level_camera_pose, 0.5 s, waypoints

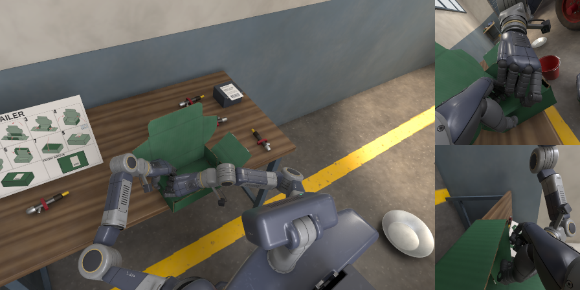R -81 1007 648, -55 66 51, -76 -13 -64, 30, tips 16 16 107, 16 78 108, 6 44 74, -10 40 66, -21 39 60. L -111 1010 665, 9 99 6, -81 11 -57, 45, tips 15 -16 125, 21 -77 125, 4 -75 125, -13 -76 122, -28 -79 109. Base. Camera 1085, 7 75 65, 100 -9 0
R480752412445566551424487436030t500500500i500500500m500500500r500500500l500500500 L472752416509599506419511443045t500500500i500500500m500500500r500500500l500500500 B500500500

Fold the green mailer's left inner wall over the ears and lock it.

R480753412445566552424488436030i500499500 L472754417509599506419511443043t500497500i500501500m500499501r500503500l501501500
